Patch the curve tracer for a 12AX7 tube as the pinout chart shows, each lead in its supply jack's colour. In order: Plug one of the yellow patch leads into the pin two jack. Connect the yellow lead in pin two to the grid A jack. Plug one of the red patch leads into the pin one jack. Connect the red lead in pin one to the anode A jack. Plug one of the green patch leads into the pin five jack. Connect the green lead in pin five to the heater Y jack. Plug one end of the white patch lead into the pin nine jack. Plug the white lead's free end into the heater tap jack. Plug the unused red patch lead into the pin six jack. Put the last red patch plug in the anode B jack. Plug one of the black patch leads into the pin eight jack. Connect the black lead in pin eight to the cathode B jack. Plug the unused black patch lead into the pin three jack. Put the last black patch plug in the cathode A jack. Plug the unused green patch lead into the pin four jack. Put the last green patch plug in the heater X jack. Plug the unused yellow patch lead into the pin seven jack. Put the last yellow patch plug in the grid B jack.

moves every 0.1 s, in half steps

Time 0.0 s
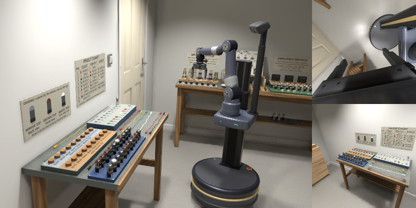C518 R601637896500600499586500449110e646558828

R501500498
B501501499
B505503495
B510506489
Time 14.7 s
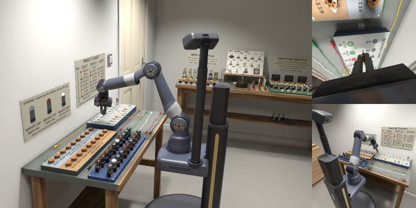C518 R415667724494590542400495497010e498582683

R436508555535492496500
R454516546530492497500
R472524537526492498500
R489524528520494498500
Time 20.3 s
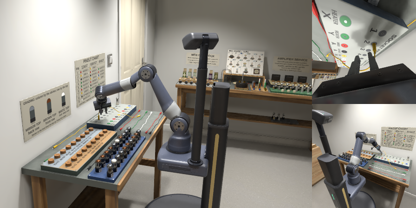C518 R415670737497580559408521466026e491587685

R538480527493474475500
R539478529493472475504
R540482532493474475500
R544484535493474475500
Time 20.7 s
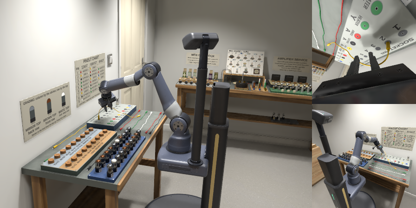C518 R423666744501584555423535447030e497584688

R546486535492472472500
R547486538492472472500
R549488538493474475500
R551490539493474475500
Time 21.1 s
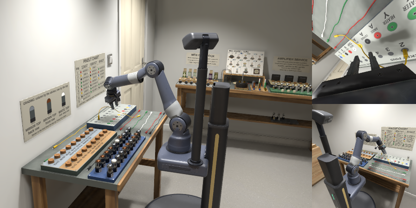C518 R434663752507586550444545431030e502582691

R549490538493474475500
R548490540493474475500
R549490538493474475500
R547490538493474475500
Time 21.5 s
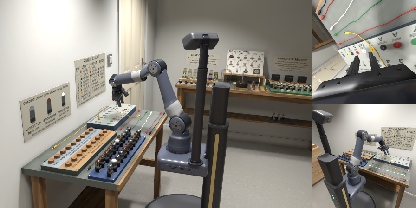C518 R444661760513587547468549419030e505581694

R547490538494474473500
R546488540494472473500
R546488540493472475500
R547490538493474475500
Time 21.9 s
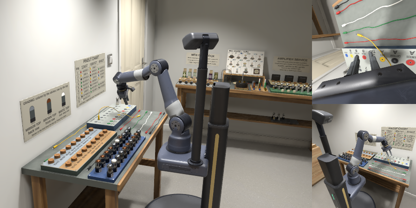C518 R454659769520586546496548412030e508580697

R549490538494474473500
R546490540494474473500
R543496537493474475500
R540504533493472475500
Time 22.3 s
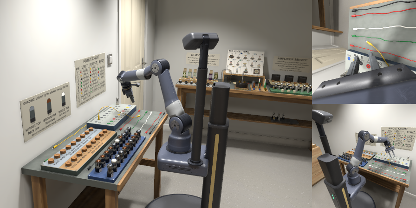C518 R464658777528584546522541412030e509581700

R533516527493472475500
R525528520493474475500
R517542514493474475500
R512548508494474473500
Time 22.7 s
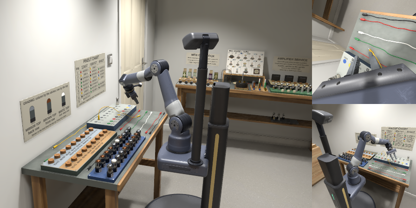C518 R470664782534581548547529417030e508582704

R510552507492474472500
R508554507493472475500
R508554507493472477500
R509550505493474477500
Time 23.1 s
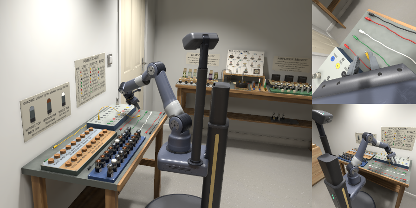C518 R472676784540576551568513428030e503587708

R507544504494478479500
R505538504495482482500
R506530502496486486500
R504520501497490491500
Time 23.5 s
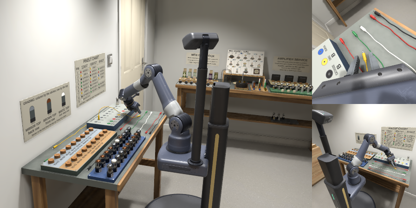C518 R473685785543573554579500438030e499590711

R502508501499494496500
R502502501
hold
hold
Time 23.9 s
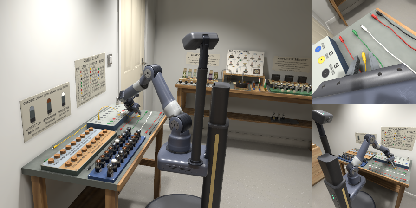C518 R473686785543572555580498440030e498591711

R504508508499500504491
R506518514498500506488
R507522513498500506500
R504518508
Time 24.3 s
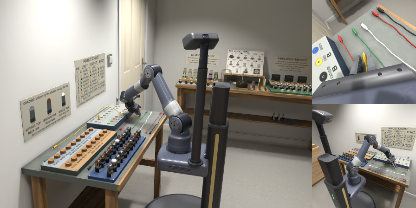C518 R474689788540574554580500440018e499592713

R501516503
R500514500
R501508498
R503502499
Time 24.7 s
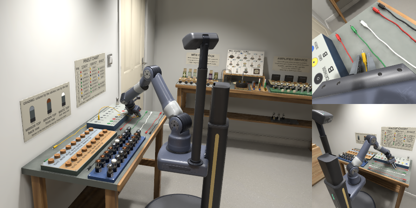C518 R474692788540574554580500440018e498593714

hold
R502500501498500499482
hold
hold
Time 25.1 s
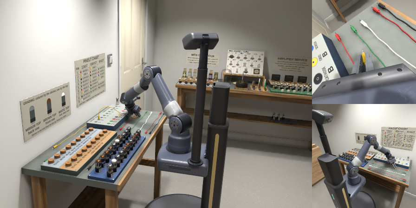C518 R474692788540574553580499440011e498593714

hold
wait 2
R503480499496502505500
R503458499492504512500
R501440498488506519500
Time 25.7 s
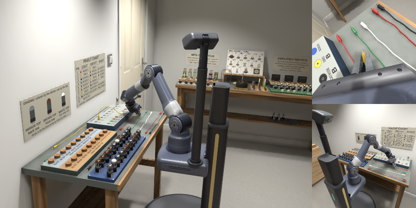C518 R474688788538578551579501439010e501591713

R497432497485510522500
R492438493483512526500
R483454488481512528500
R476472482478512529500
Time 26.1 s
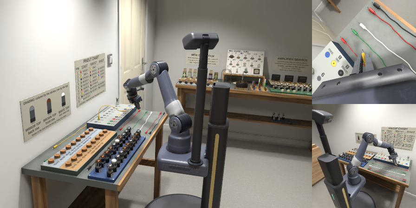C518 R472676786525589537573508432010e509585710

R471486478478512529500
R469492478480512531500
R470494476480512529500
R472494476480512529500
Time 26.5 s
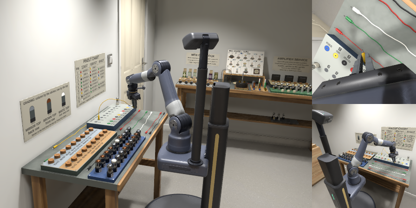C518 R465673781507598521565512425010e512584710

R469494478478512531500
R469492478478512531500
R471494478480512529500
R472494476480512529500
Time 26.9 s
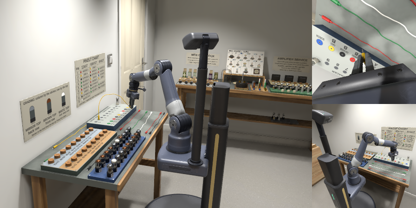C518 R458672777485599506554513417010e514583711

R470492476478512531500
R470492476478512529500
R469492478480512529500
R468492475480512531500
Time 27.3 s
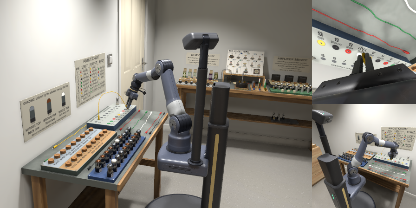C518 R451670772463593493543510411010e516583712

R468492475480512529500
R469492478480512529500
R470496476478512529500
R471506480481510526500
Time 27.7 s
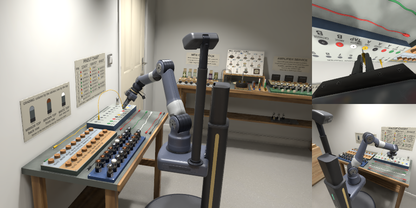C518 R444669767443580484533504406010e518583713

R473518485485510522500
R478522489488508517500
R483522493492504512500
R493512496496502507500
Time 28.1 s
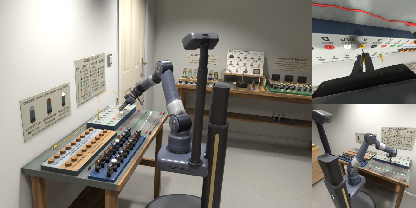C518 R438673764431570480528500404010e516585717

hold
hold
R500500500
hold
